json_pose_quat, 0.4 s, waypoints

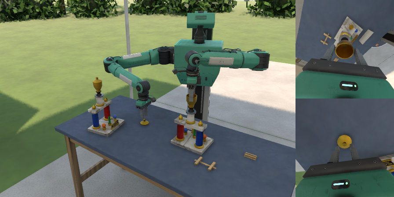R 460 -290 63, 1 0 -100, 96 -28 1, 34. L 626 43 312, 0 0 -100, -100 -8 0, 64. Base. Camera 1863 218 869, -86 -29 -42, -31 95 -3
{"right": {"position": [0.460, -0.290, 0.063], "rotation": [0.002, 0.799, 0.601, 0.002], "gripper": 0.034}, "left": {"position": [0.626, 0.043, 0.312], "rotation": [0.000, -0.734, 0.680, 0.003], "gripper": 0.064}, "base": [0.000, 0.000, 0.000]}

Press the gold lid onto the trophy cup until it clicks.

{"right": {"position": [0.459, -0.290, 0.064]}, "left": {"position": [0.626, 0.043, 0.313], "rotation": [0.001, -0.957, 0.291, 0.003]}}
